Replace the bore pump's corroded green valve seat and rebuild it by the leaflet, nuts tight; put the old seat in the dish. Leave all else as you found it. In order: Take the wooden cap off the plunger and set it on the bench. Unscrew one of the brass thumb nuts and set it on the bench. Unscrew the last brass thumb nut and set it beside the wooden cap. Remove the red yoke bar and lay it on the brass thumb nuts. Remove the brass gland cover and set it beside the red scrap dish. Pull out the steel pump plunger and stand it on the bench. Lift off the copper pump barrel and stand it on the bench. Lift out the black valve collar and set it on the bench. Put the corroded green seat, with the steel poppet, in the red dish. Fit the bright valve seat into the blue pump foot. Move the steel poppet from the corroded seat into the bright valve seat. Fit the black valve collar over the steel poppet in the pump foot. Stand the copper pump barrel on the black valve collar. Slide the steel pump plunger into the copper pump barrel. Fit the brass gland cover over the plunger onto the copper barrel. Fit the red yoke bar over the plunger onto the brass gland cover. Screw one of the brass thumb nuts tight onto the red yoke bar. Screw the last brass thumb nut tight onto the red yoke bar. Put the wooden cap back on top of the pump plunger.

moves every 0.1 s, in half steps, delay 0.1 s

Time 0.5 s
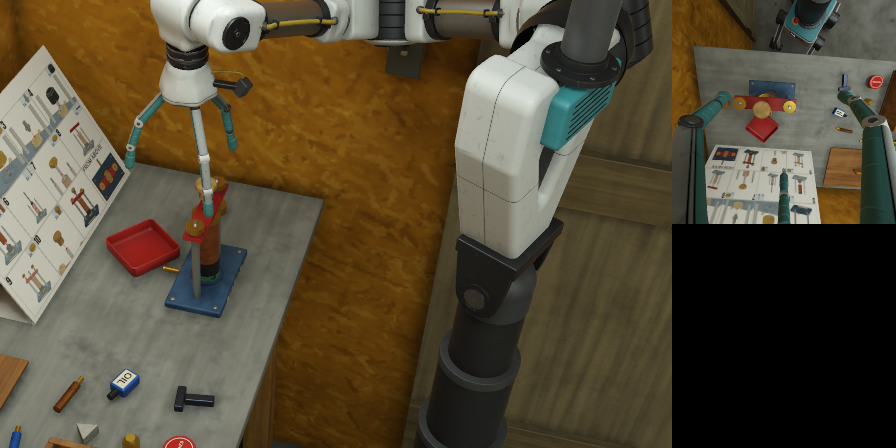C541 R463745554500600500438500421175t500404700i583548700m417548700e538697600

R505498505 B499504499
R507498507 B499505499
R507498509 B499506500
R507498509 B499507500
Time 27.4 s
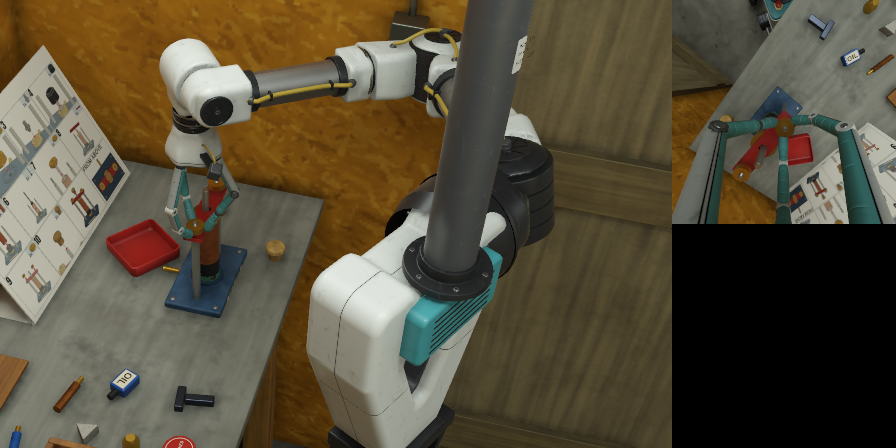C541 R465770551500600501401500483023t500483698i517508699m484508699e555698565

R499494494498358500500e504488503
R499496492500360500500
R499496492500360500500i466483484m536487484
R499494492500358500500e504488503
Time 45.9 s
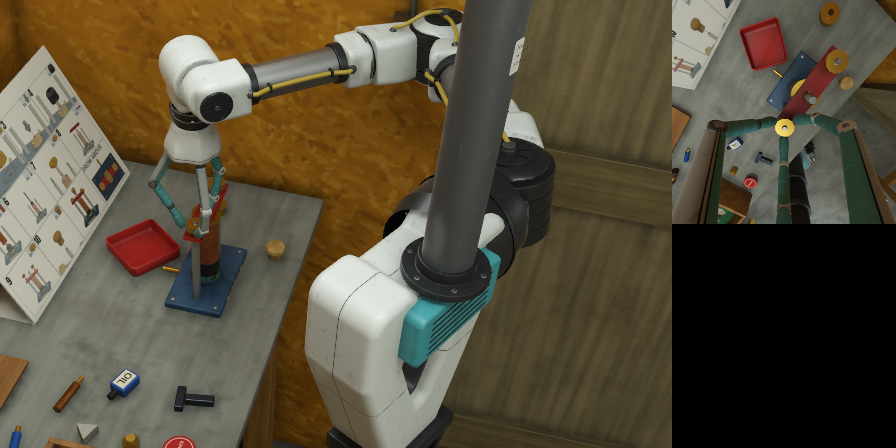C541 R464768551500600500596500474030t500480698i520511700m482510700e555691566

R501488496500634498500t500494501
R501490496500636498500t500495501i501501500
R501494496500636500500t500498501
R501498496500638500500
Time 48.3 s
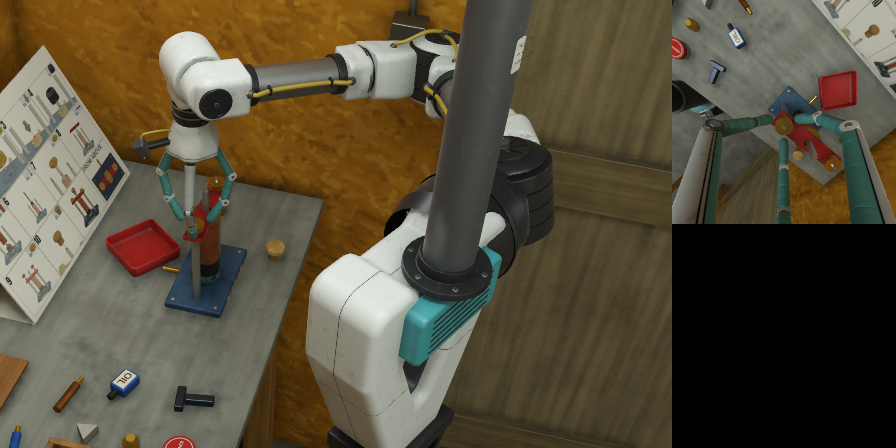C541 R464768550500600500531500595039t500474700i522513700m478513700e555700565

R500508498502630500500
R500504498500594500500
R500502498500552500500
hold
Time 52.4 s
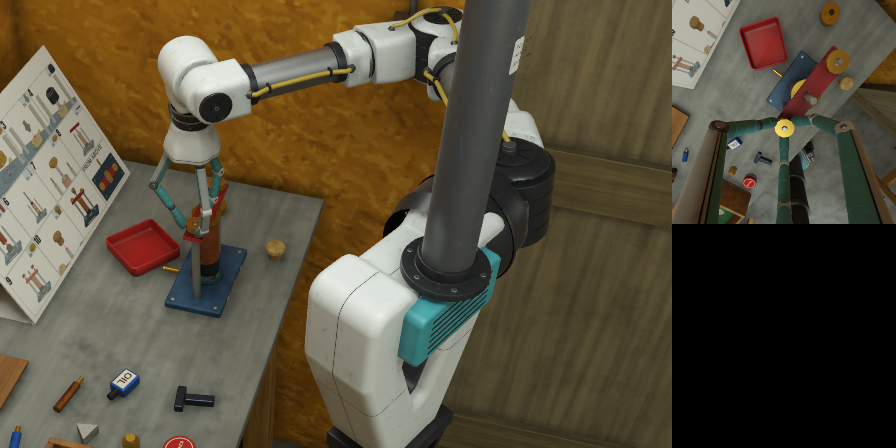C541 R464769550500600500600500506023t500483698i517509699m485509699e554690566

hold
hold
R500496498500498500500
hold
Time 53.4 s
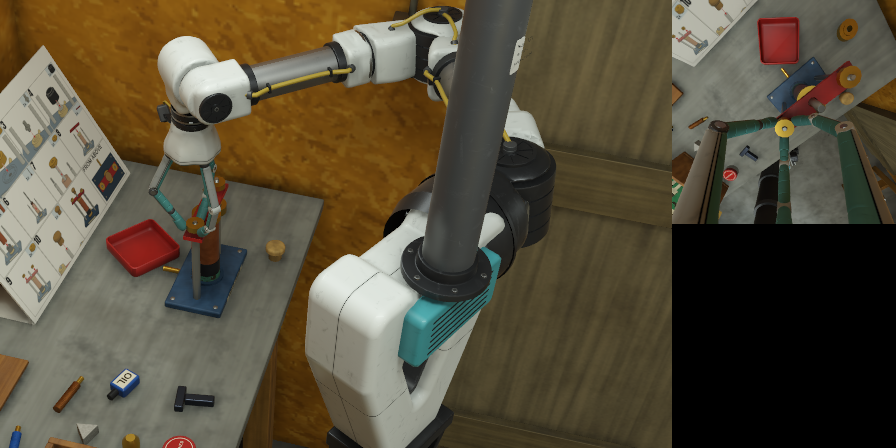C541 R464769550500600500599500512026t500481699i518510700m484510700e554690566

R501494496500586500500t500499499i501501499m499501499
R501492496502612500500t500498499i502502499m499501499e504500501
R501490496502628500500t500495500i504503499m495502499e504500501
R501488496502636500500t500495501i503502500m496502500e504500501
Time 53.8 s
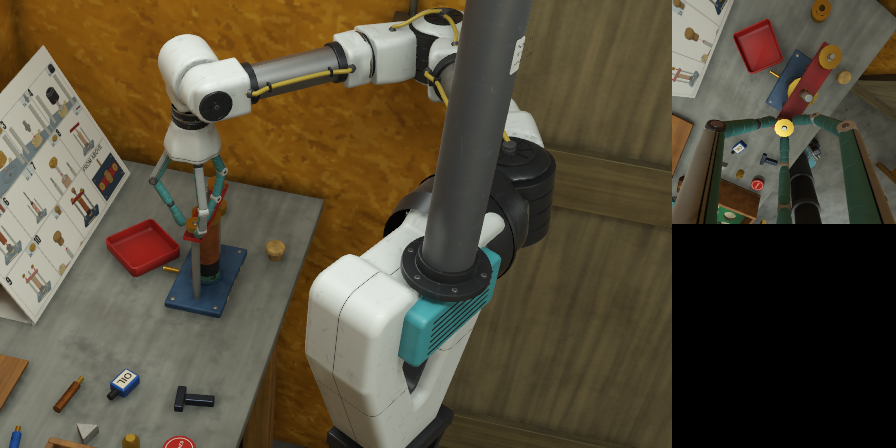C541 R464768551500600500593500464031t500479698i520511699m482511699e555690566

R501490496500640500500e504502501
R501494496500640500500t500499501
R501496496500640500500
R501498496500640500500
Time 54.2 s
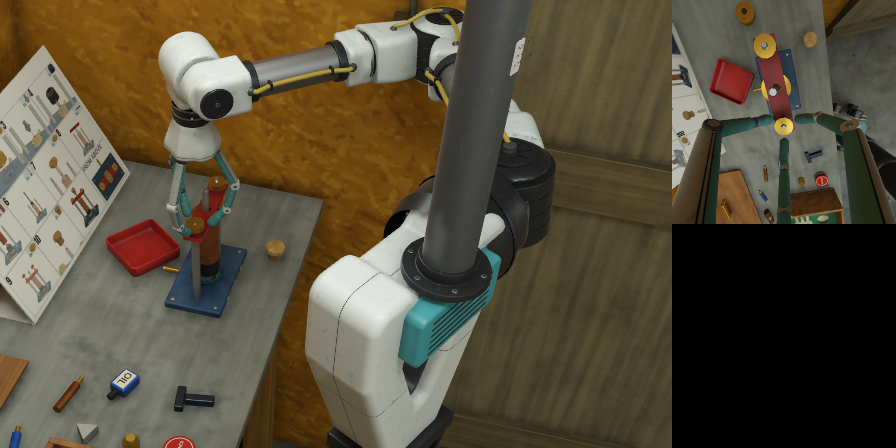C541 R464767551500600500541500409038t500474699i522513699m478513699e555691566

R499498496500640500500
R501498496500640500500e502510498
R500498498500640500500
R500498498500642500500
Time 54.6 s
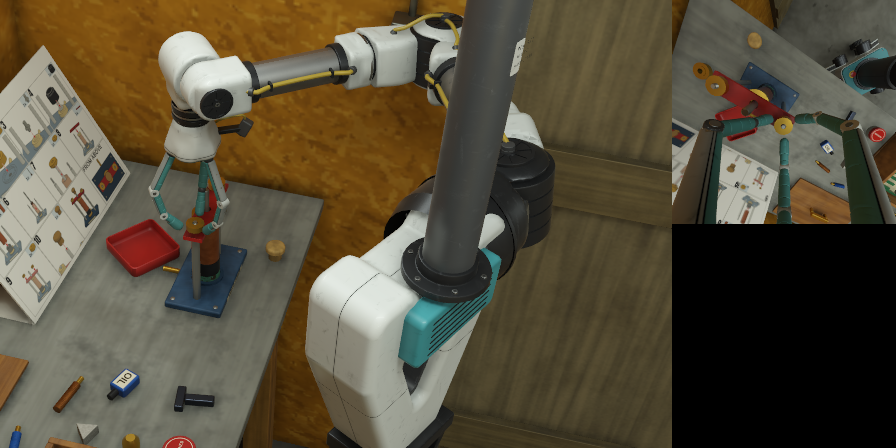C541 R464767550500600500463500407038t500474700i522513699m478513699e555693566

R500498498500642500500e502504500
R501498496500640500500
R498496498500640500500
R501498496500640500500
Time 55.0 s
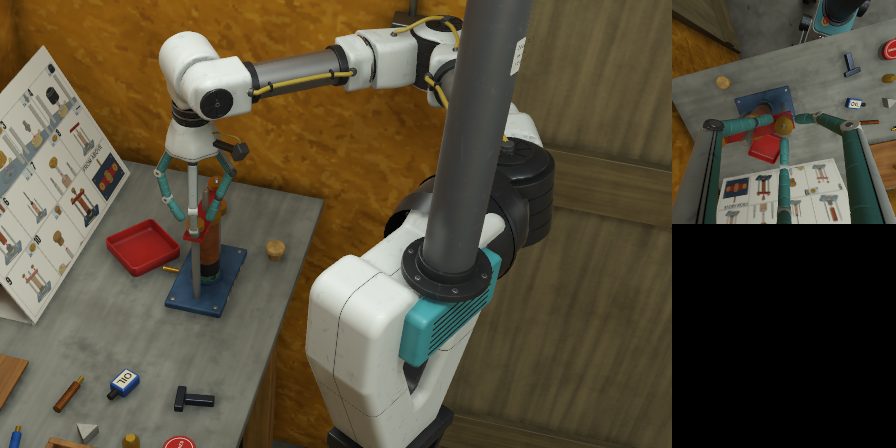C541 R464767551500600500408500461038t500474700i522513699m478513699e555694566

R501498496500640500500
R501498496500640500500e502508498
R500500498500640500500
R500504498500642500500
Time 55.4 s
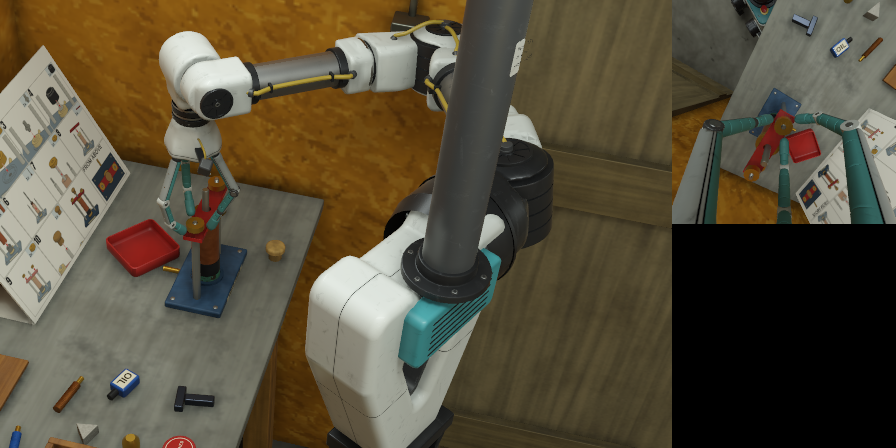C541 R464767551500600500412500547038t500474700i522513699m478513699e555695566

R501508496500642500500
R501506496500634500500e502512498
R501504496500596500500
R500500498500554500500
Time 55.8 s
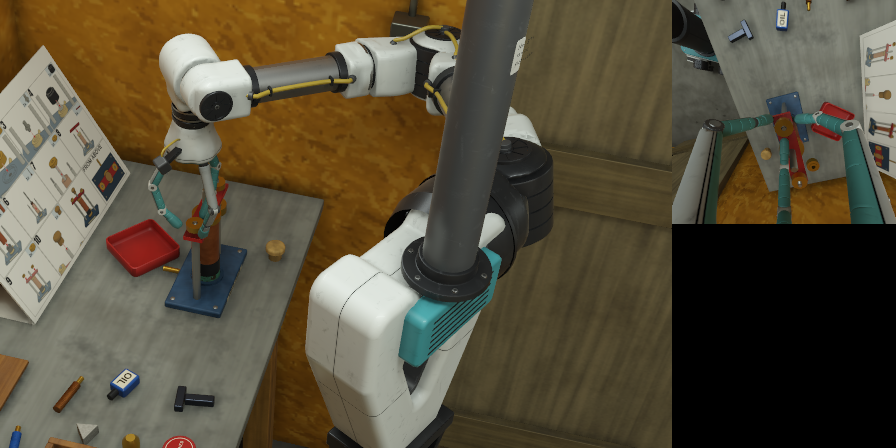C541 R464769550500600500467500594038t500474700i522513699m479513699e555698565

hold
R500498498
hold
hold
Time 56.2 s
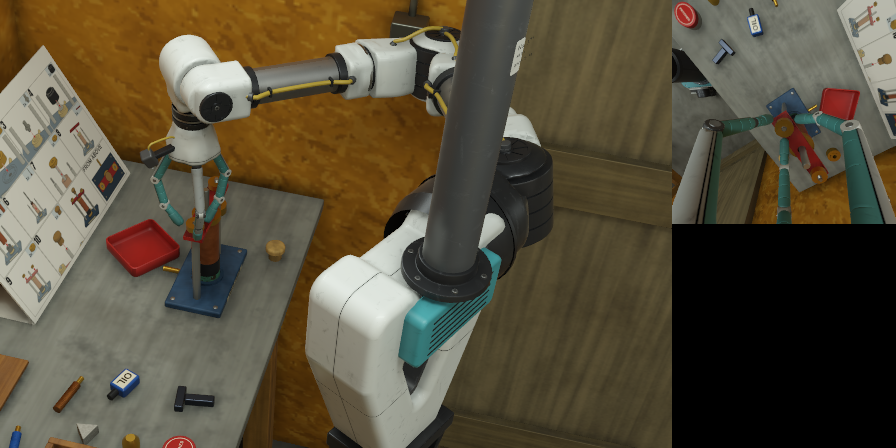C541 R464769551500600500476500597038t500474700i522513699m479513699e555698565

R501498496502498500500t500505500i496498500m503498500
R501498496502496500500
R501498496500490500500t500505500m503498500
R501498496500482500500t500505500i497498500m503498500
R500498498500464500500t500505500i497498501m503498501
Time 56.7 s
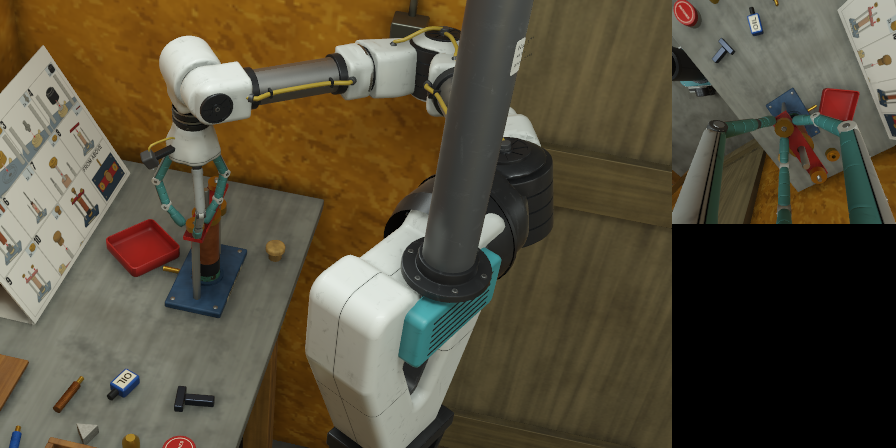C541 R464769550500600500471500596028t500481700i518510699m482511699e555698565

R500496498500444500500t500501500i497498501m499500501
R500498498500414500500t500506498i494496498m507496498
R500498498500390500500t500517494i481489492m520489492e502488502
R500498498500372500500t500521492i477486489m526487489
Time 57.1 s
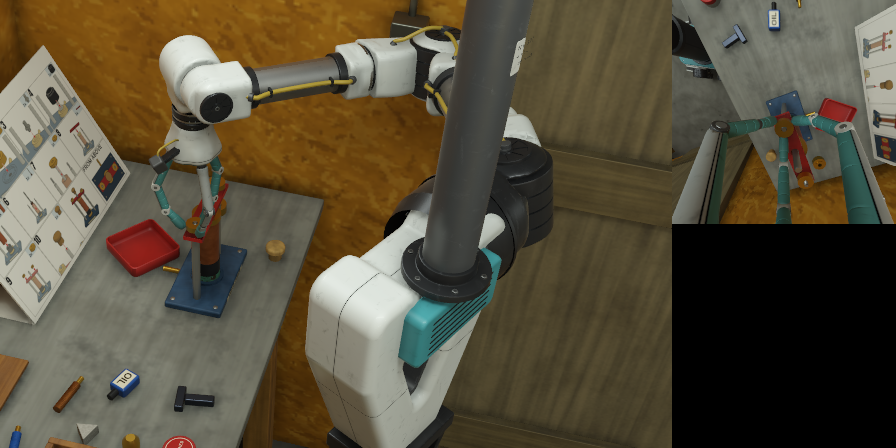C541 R464769550500600500435500576025t500482699i516509699m482509699e555697565

R500496498502366500500
R500496498502362500500t500522492i475485488m528486488
R498496498500362500500t500524491i471483486m531483486
R498496498500362500500t500526490i468482484m533481484e500484502
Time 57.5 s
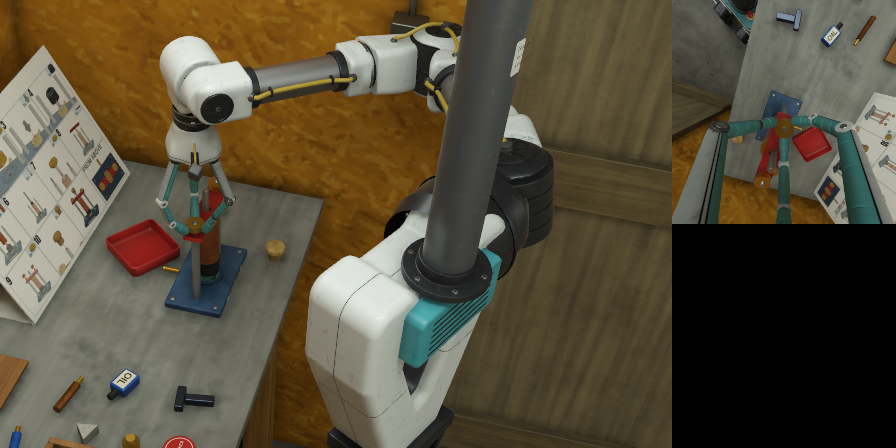C541 R465769550500600500402500519023t500483699i516508699m483510699e555696566

R496496497500362500500m534481484
R496494497500362500500i467484485
R496494497500362500500i467485485
R497494495500362500500
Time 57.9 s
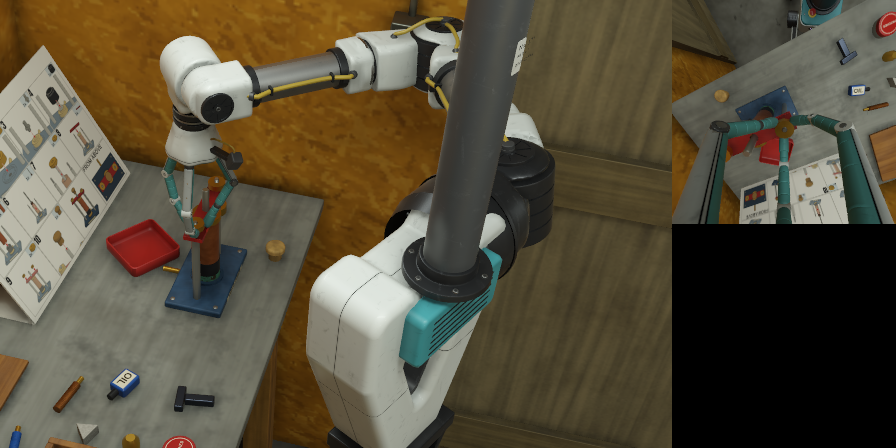C541 R465769551500600500417500444023t500484699i516507699m483510699e555694566

R497494495500360500500
R497494493500360500500e500486502
R497496493500360500500
R497494493500362500500
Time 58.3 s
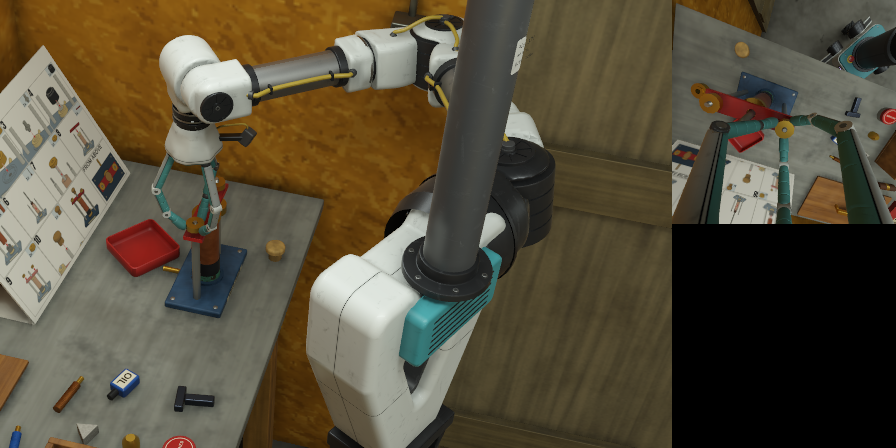C541 R465769551500600500480500402023t500484698i516508699m483509699e555692566

R497494493500362500500i467486485
R499494492500362500500
R499494492500360500500e504492501
R499496492500360500500e504492501
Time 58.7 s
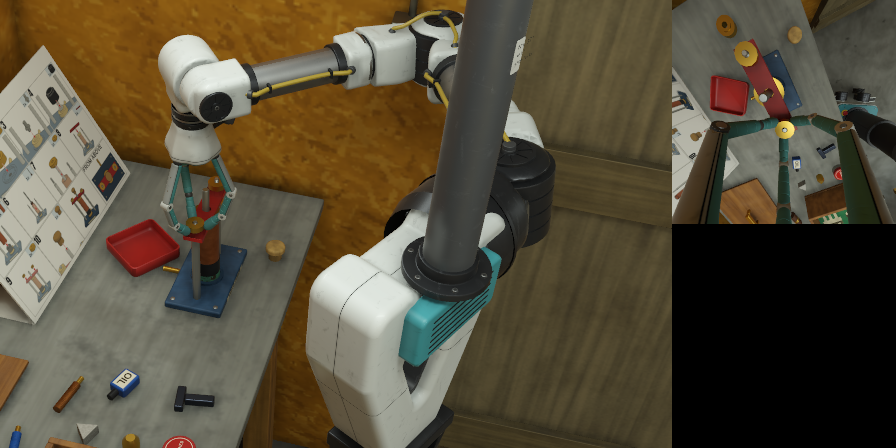C541 R464769551500600500563500422023t500484698i516508699m483510699e554691566

R501498492500362500500e504492501
R501498492498362500500e504494501
R501498494498368500500i466486485e504492503
R503498494500404500500
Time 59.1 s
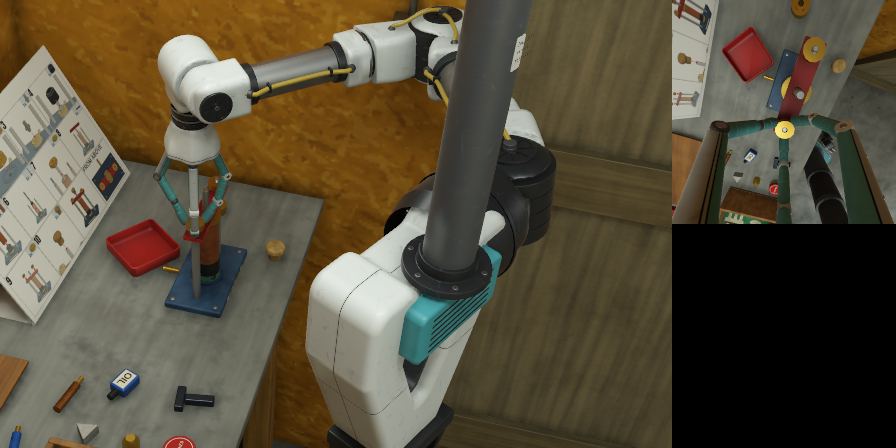C541 R464769551500600500598500480023t500484698i516508699m483510699e554689566

R503496494500446500500
R503496494
Rt500524491i465487485m535481483
hold
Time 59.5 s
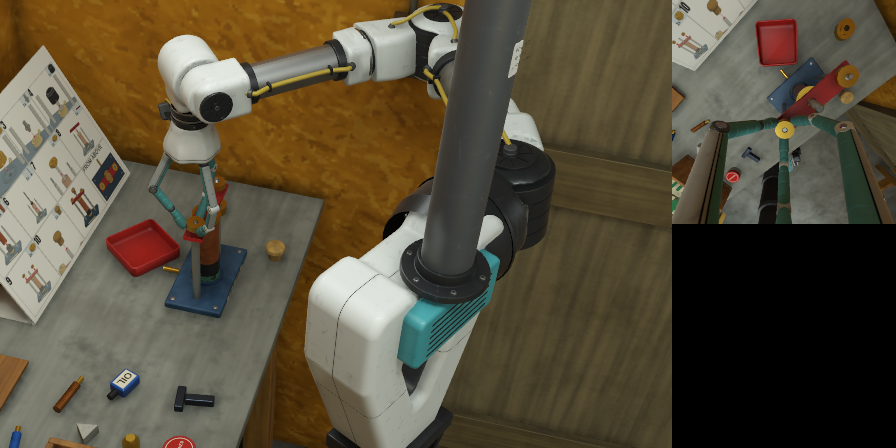C541 R464769551500600500599500513023t500484698i516508699m483510699e554689566

hold
R503496494
R503492494
R503488494
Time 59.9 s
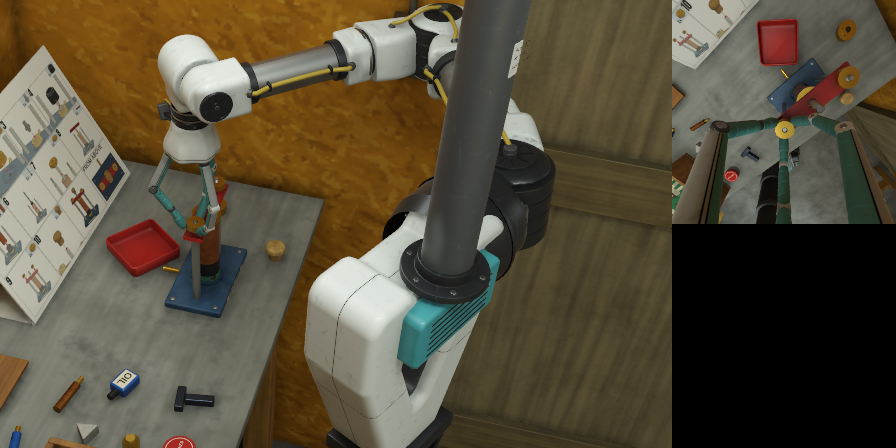C541 R464768551500600500599500513023t500484698i516508699m483510699e554689566

R503484494
R503484494
hold
Ri465488484m535482483
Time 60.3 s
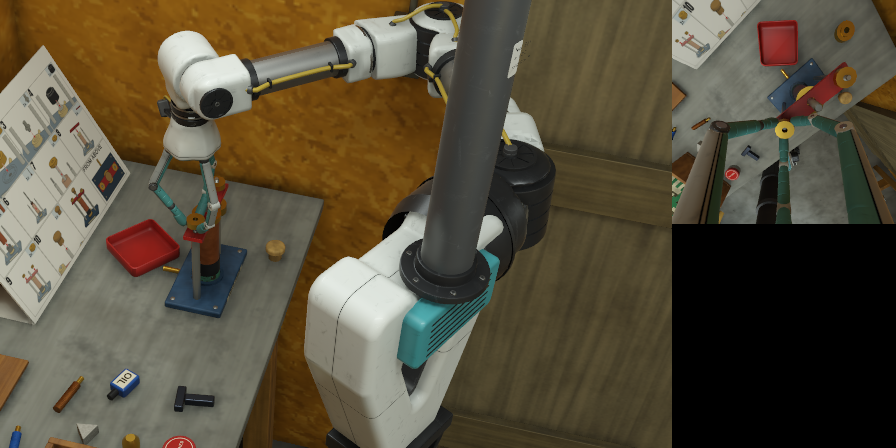C541 R464767551500600500599500513023t500484698i516508699m483510699e555688566

hold
hold
R503480494
R505466495500508500500
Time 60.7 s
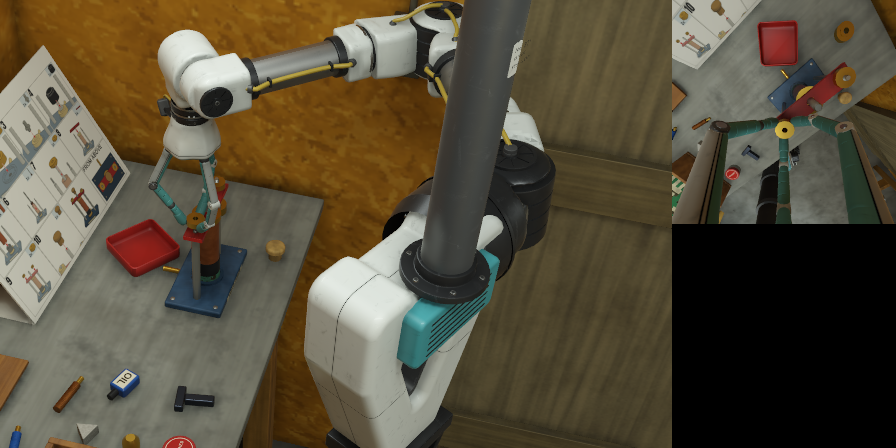C541 R464766551500600500599500513023t500484698i515509699m483510699e555688567

R511456492500536500500
R518458489500568500500t500522492i466486484m537483483
R522468487500596500500
R526478488500612500500i467483485e526492502
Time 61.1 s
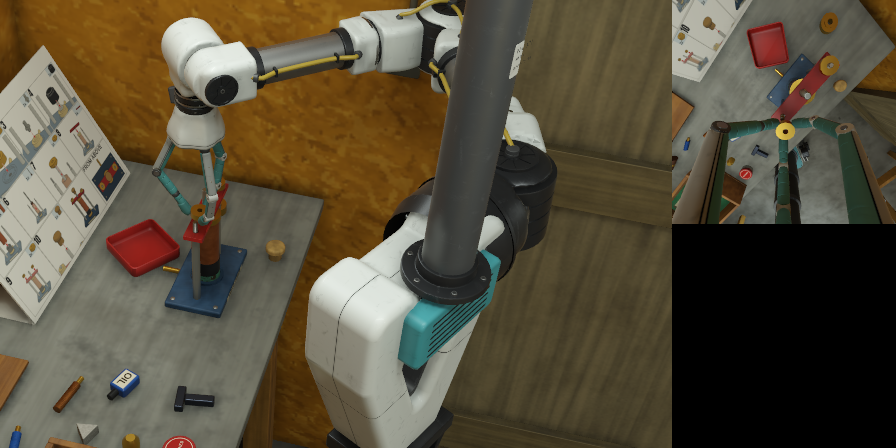C541 R466760550500600500599500483023t500486698i514512698m481510699e557686567

R528486486500618498500e528494502
R530492486500620498500e530494503
R531496484500620498500t499520493i467484484m539484482
R530498486500622500500
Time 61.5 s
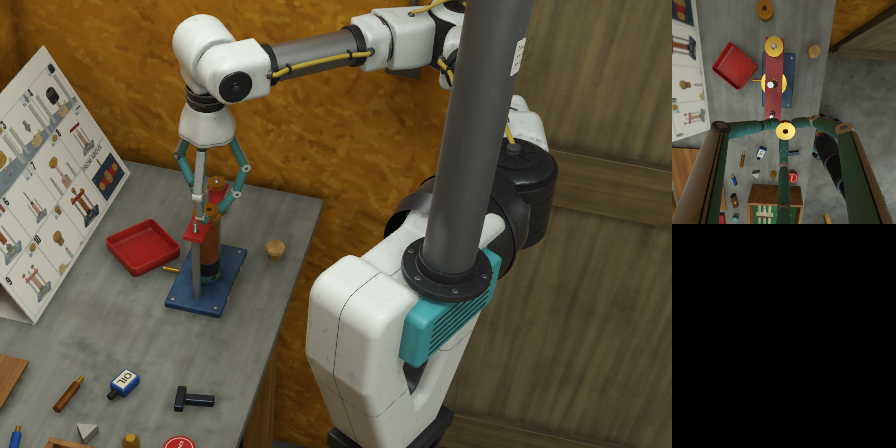C541 R471759548500600500566500425023t500486698i514511699m482511699e561685567

R528496486500622500500
R528498486500622500500
R528500486500620500500
R529504484500620500500e531504499
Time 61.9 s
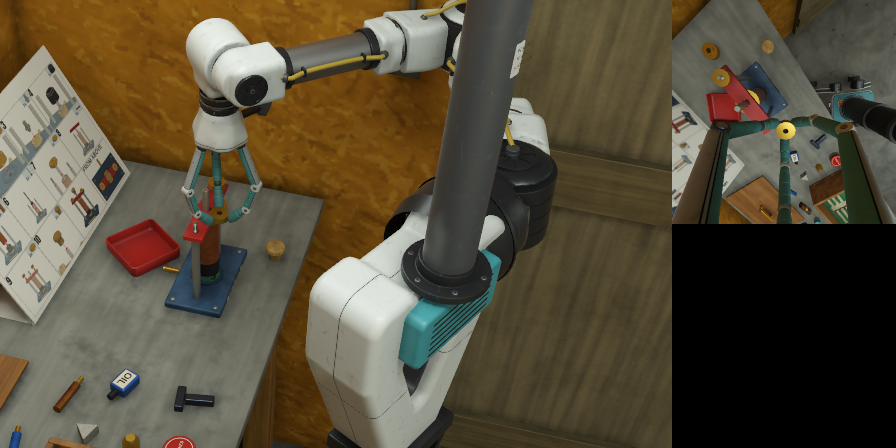C541 R476759546500600500504500400023t500486698i515510699m482512699e565686567

R530510486500622500500e533502499
R531520484500622500500
R530534486500622498500t499519494i465485484
R528544486500620500500
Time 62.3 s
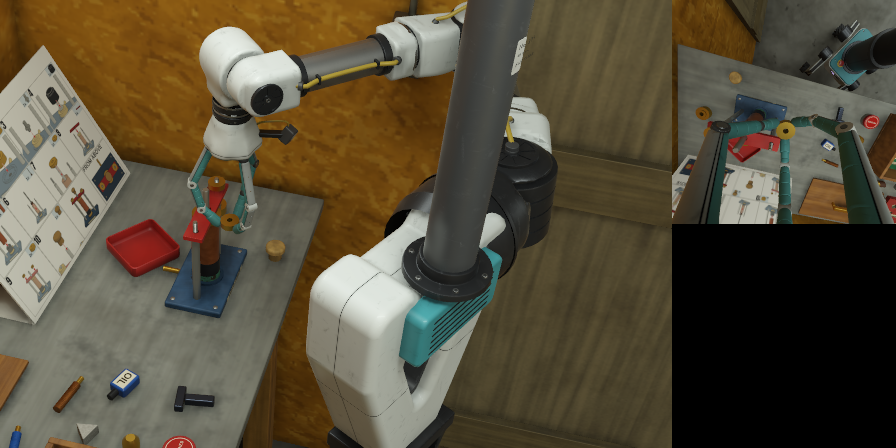C541 R481762544500600500439500420023t500486698i515510699m482512699e569688567

R530562486500620500500
R530578486500618500500
R528598486500612500500e528542492
R526616488500602500500e524546491
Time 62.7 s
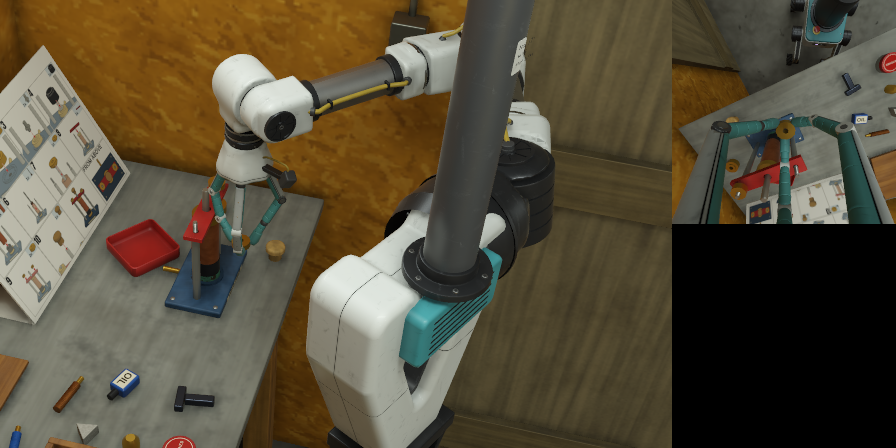C541 R486774542500600500403500475023t500486698i515510699m482512699e573694566

R520628489500584500500
R518636491500566500500
R511630492502542500500
R507618495502524502500t499518494
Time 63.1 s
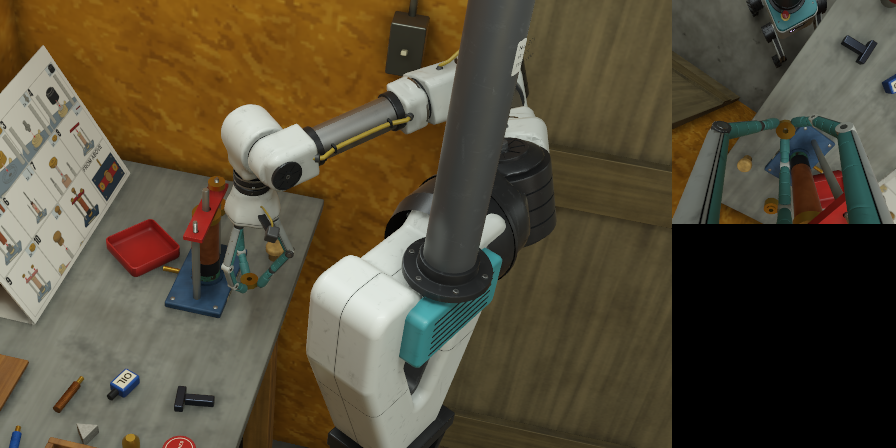C541 R489799541501600500402501518023t500486698i515510699m482512699e574703564

R503592496
R503566496
R503542496
R500526498
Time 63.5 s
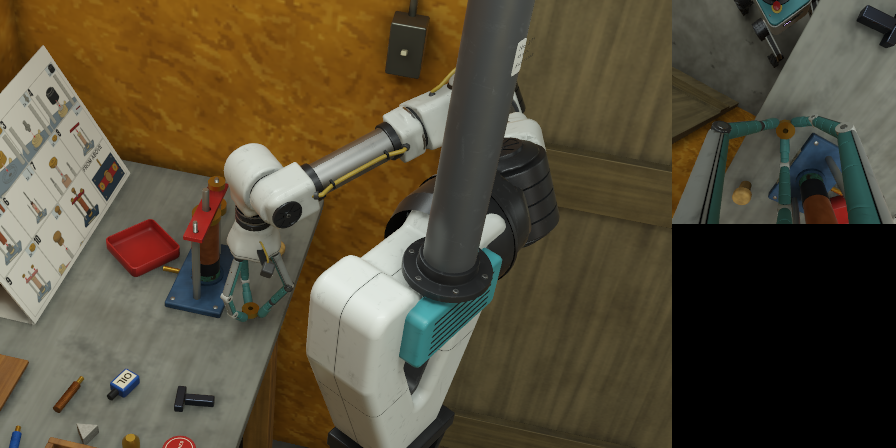C541 R489809541500600500402500521023t500486698i515510699m482512699e573709562

R500512498
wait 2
Rt499518494i465486484m539482481
Rt499518494
Rt499517494
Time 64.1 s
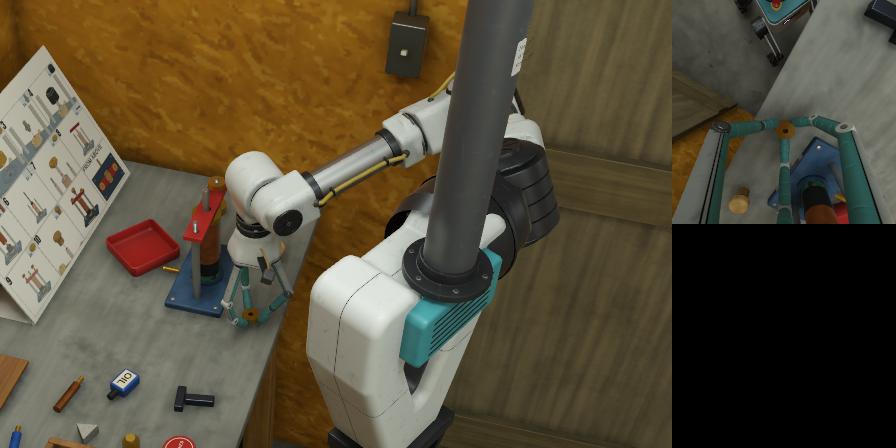C541 R489811541500600500402500521023t500486698i515510699m482512699e573710562

Rt499509497i482493493m520491492
Rt500501500i500500501m500500501
Rt500499500i501500500m499500500
Rt500498500i501500500m499501500
Ri501500499m499501499
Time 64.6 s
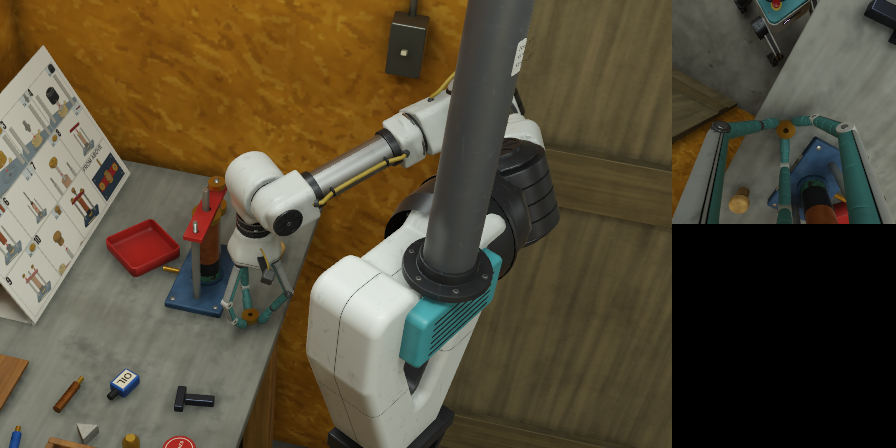C541 R489811541500600500402500521027t500484699i517511699m480513700e573710562

Rt500498500i501501500m498501500
Rt500492500i504502500m496502500
Ri504502500m496501500
Rt500494501m499500500
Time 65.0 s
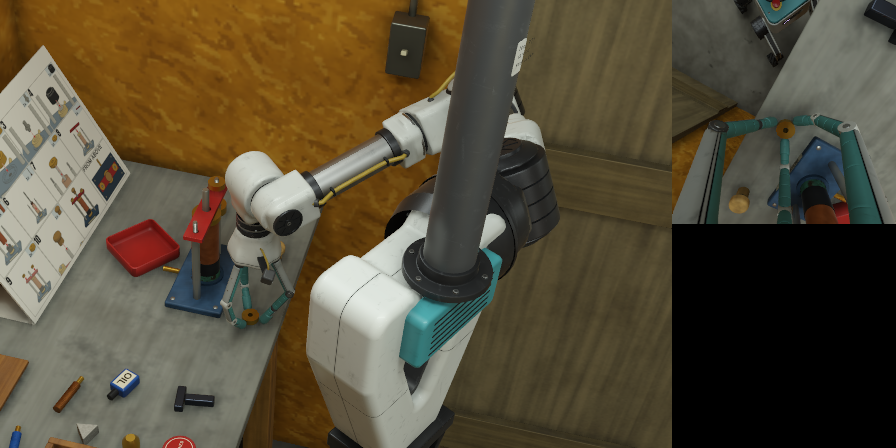C541 R489811541500600500402500521036t500478699i520513699m477514699e573710562

Ri502500500m501499500
hold
hold
R501490496
R501480496
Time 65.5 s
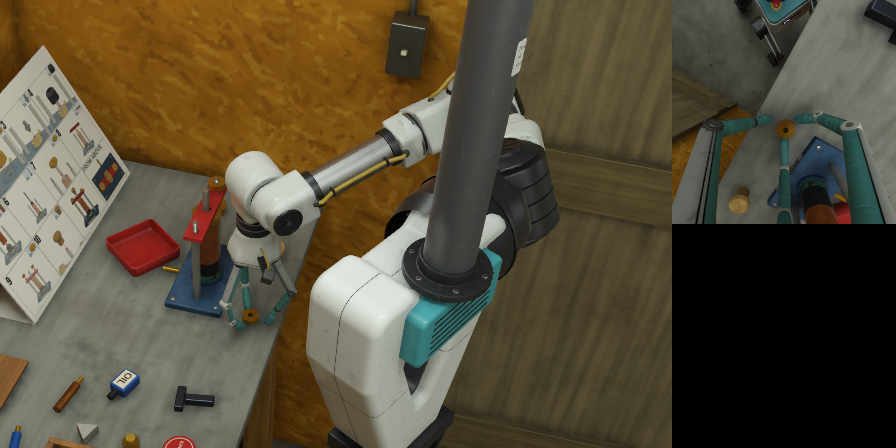C541 R489811541500600500402500521040t500474700i523513699m477514699e573710562

R500460498
R500436498e509468507
R500410498500502498500e513458510
R498388498500506498500e512448512
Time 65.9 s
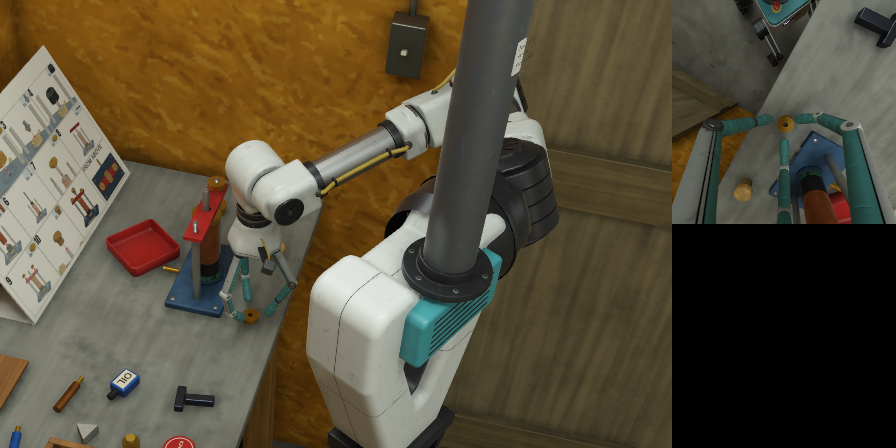C541 R489800541500600500402500521040t500474700i523513699m477514699e575706563

R496372501500512500500e515446510
R495362509500520500500e513442510
R492360515500534500500
R486360524500550498500
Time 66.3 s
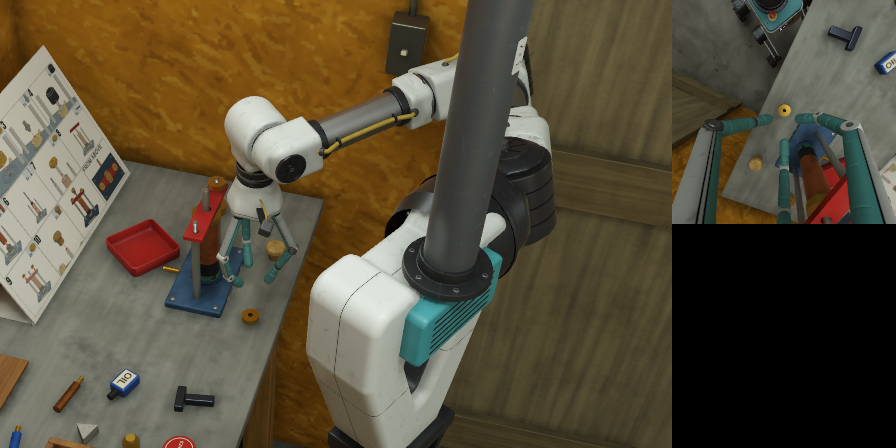C541 R488781543499600500405499531040t500474700i523513699m477514699e576697565

R481366533500570498500
R475376543498588498500
R472394550498602500500
R471414556500610500500e487468504
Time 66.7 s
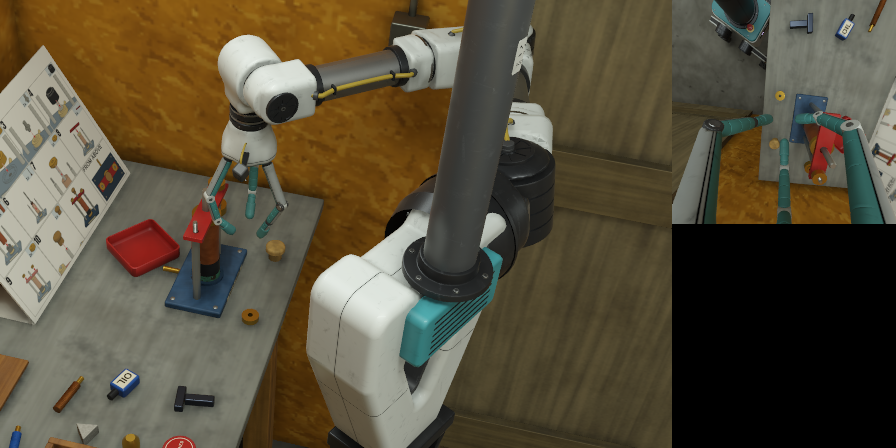C541 R484761550500600500428500569040t500474700i523513699m477514699e574690566

R471438558500614500500e481474503
R469460560500616500500e479482503
R469480560500618500500e475490502
R469494560500618500500
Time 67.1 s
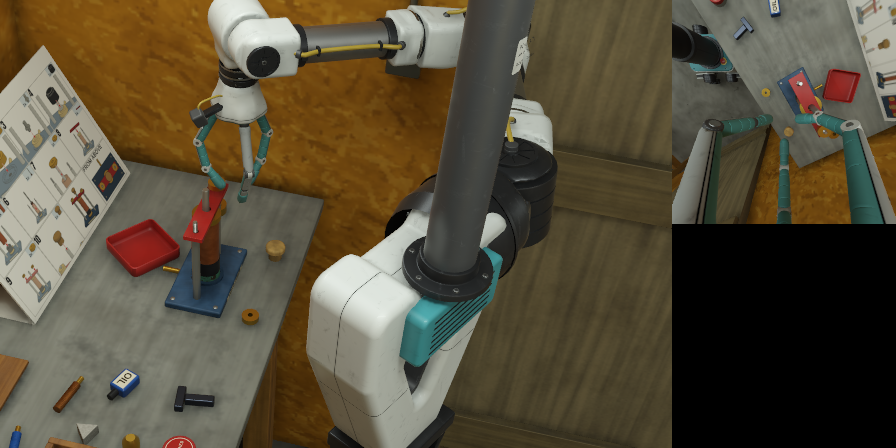C541 R479753560500600500485500599040t500474700i523513699m477514699e571686567

R469506560502620500500
R469514560502620500500
R469528560502618500500
R469542560502618500500
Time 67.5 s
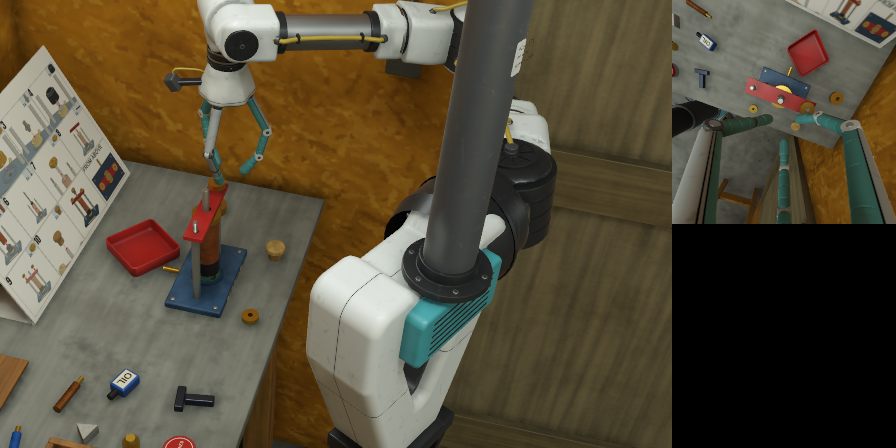C541 R474756572500600500557500582040t500474700i523513699m477514699e566688567

R472558552502604500500
R480566539502580500500e480524497
R488564523502550500500
R495550509502526500500
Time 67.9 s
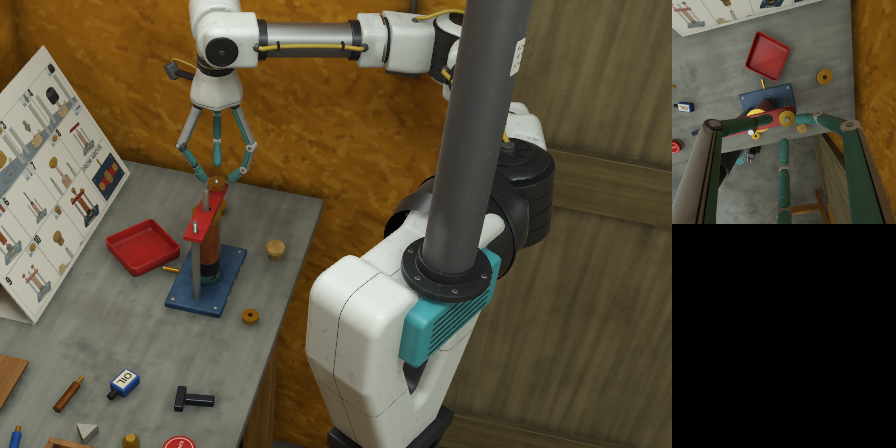C541 R471765578500600499586500552040t500474700i523513699m477514699e562692566

R498532502
hold
R500504498
hold
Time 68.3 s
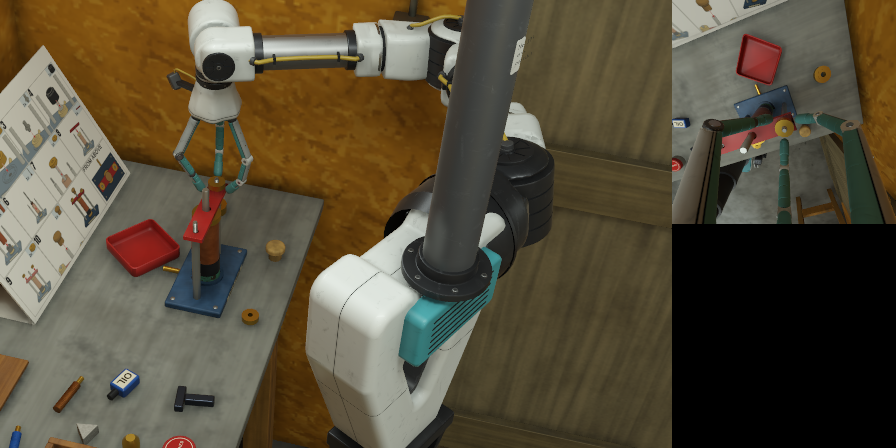C541 R470770579500600500588500548040t500474700i523513699m477514699e561693566

hold
Rt500503500i498499500m502498500
Rt500505500i496498500m504497500
Rt500505500
Rt500505500i496498500m504498500
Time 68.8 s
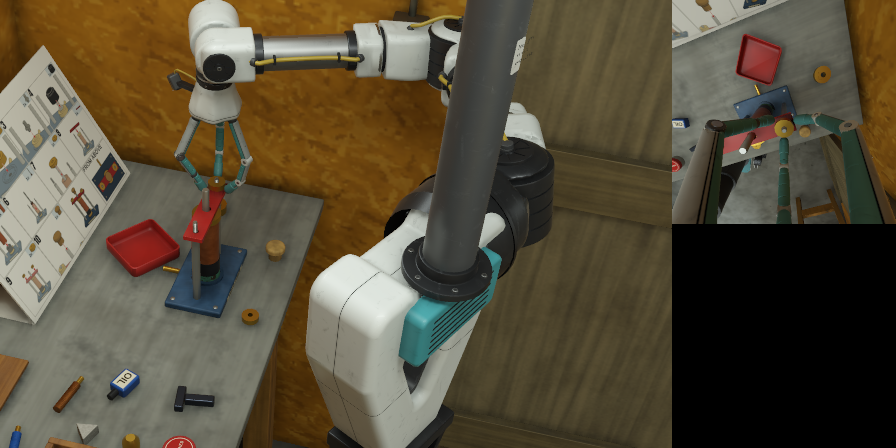C541 R470770579500600500588500548031t500479700i519511699m481511699e561693566

Rt500505500i497498500m504498500
Rt500505500i497498500m504498500
Rt500500499i496498500m499500500
Rt500510496i489494496m512493495
Rt500520492i477486490m525485489
Rt500521492i476486489m526485489
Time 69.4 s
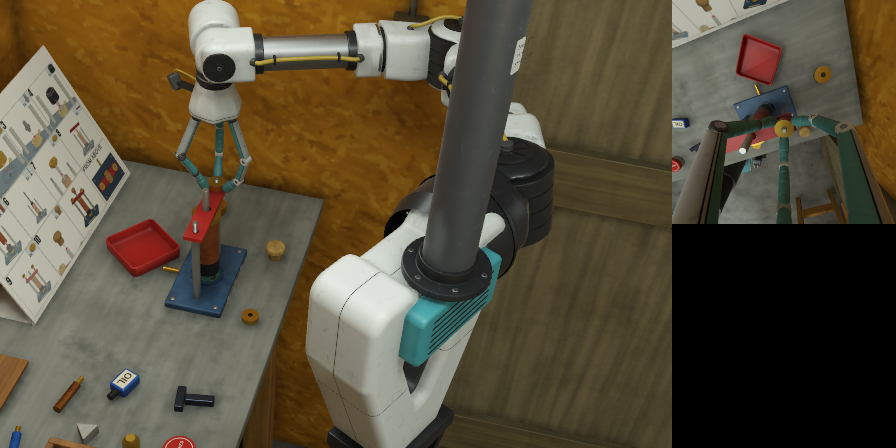C541 R470770579500600500588500548023t500483698i516509699m484510699e561694566

Rt500519494i478487491m524486491
Ri477487491
hold
Rm523485490
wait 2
R501496496500494500500
R501496496500486500500
R501496496500474500500
R501496496500462500500
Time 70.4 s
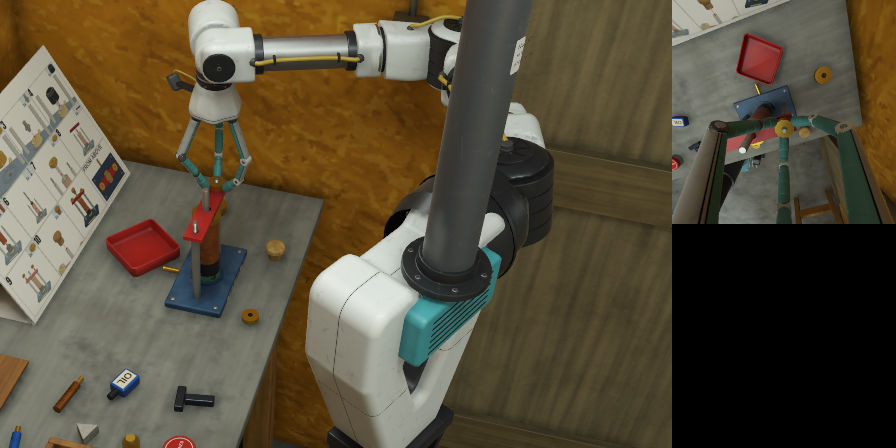C541 R470770579500600500586500552023t500483699i515509699m484509699e561694566

R501496496500440500500
R501496496500420500500
R501496496500396500500e502496500
R501496496500378500500i479486490m525487490
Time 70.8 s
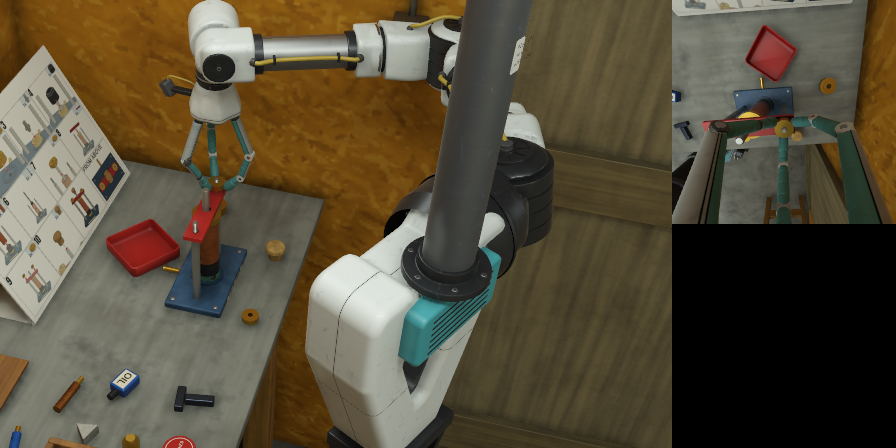C541 R470770579500600500563500578023t500483699i515510699m483509699e561693566

R500496498500366500500
R500496498500362500500e504492501
R500496498500360500500
R500496498500360500500
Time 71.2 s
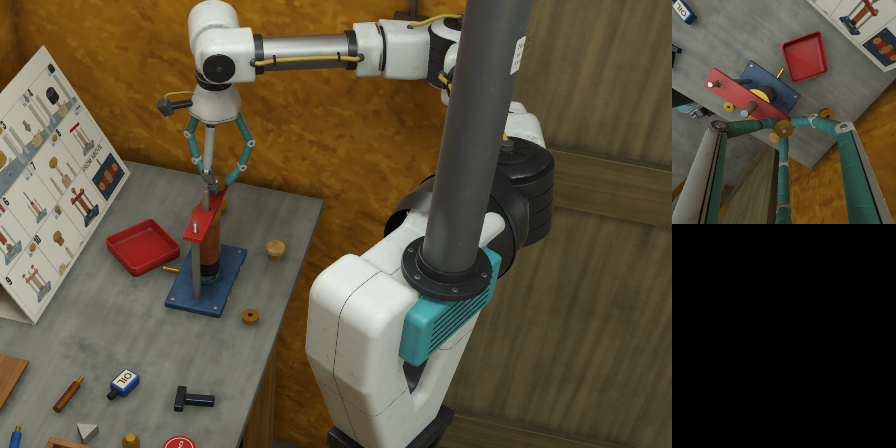C541 R470770579500600500494500600023t500482699i515509698m483509699e561692566

R500496498500358500500t500522493i476484489m528486488e504494501
R500496498500358500500t500525491i473482487m531484486
R500496498500358500500t500527490i469481485m534482484
R498496498500358500500e498490502
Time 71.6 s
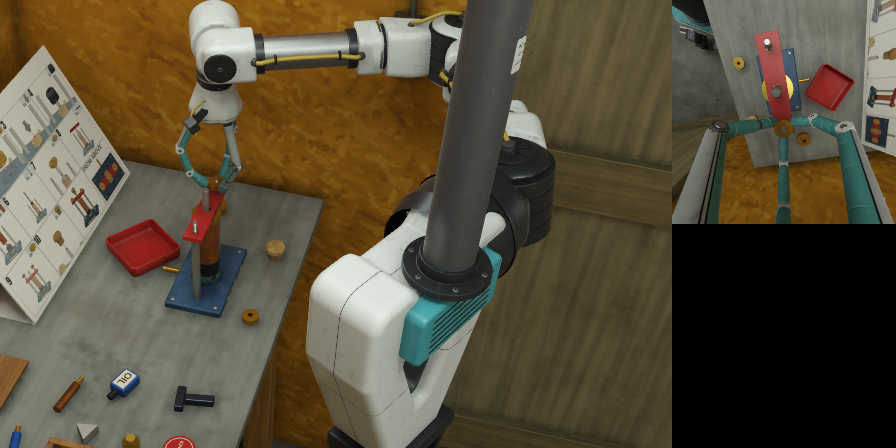C541 R471770579500600500424500565023t500483699i515509698m484509699e562691567

R498496498500360500500
R498496498500360500500i469481485
R498496498500360500500
R498496498500358500500
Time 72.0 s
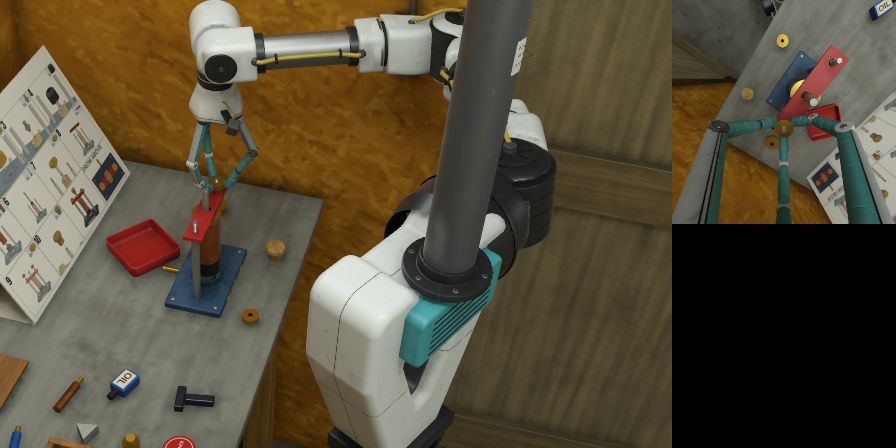C541 R471770579500600500400500491023t500483699i515509698m484509699e562690567

R498496498500358500500e502492500
R498496498500358500500
R498494498500358500500
R499496496500360500500
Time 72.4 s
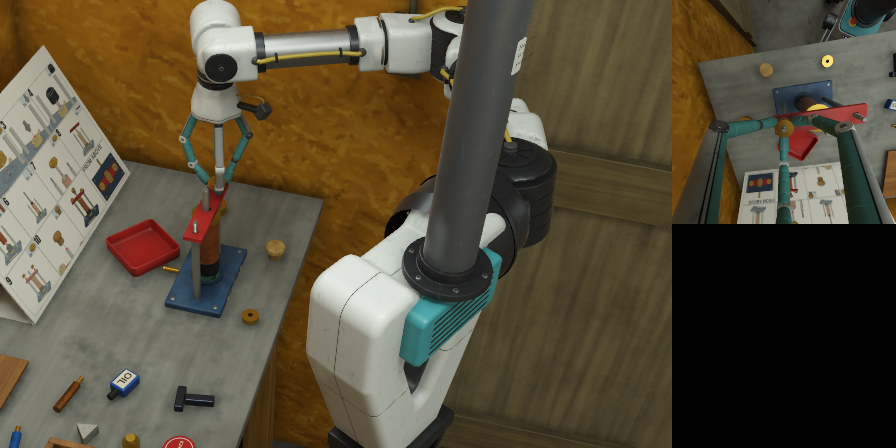C541 R471770579500600500437500422023t500483699i516508698m484509699e562689567

R499496496500360500500e502494500
R499496496500360500500
R499494496500358500500
R499496496500358500500
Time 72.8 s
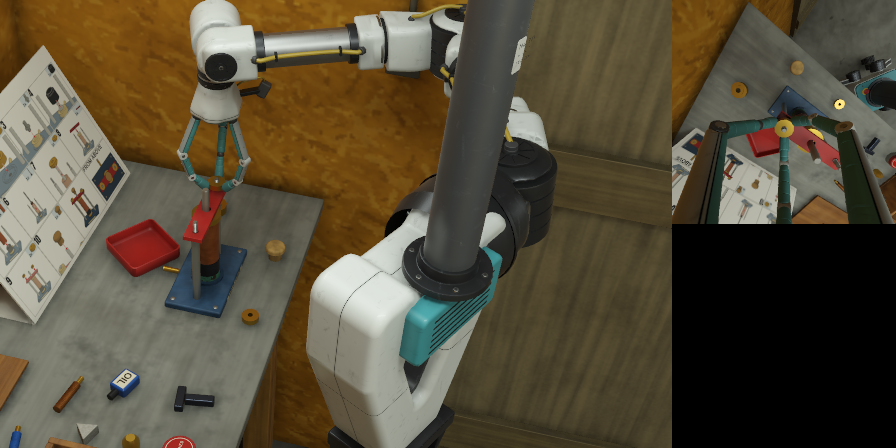C541 R471770579500600500511500401023t500483699i516509699m484509699e561689567

R499496496500358500500e502492500
R499496496500358500500
R499496496500358500500
R499496496500366500500t500519494i477485490m524486490
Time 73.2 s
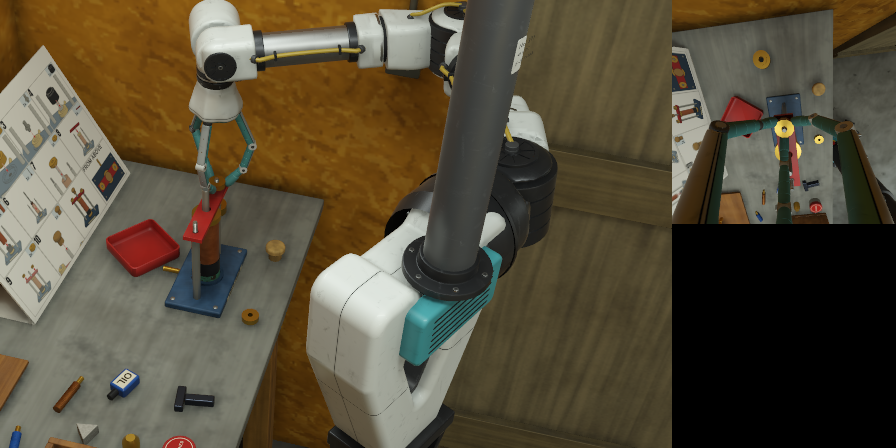C541 R470770579500600500579500439023t500483699i516509699m484509699e561688567

R501496496500404500500t500518494i478486490m523486490
R501496496502446500500
hold
hold
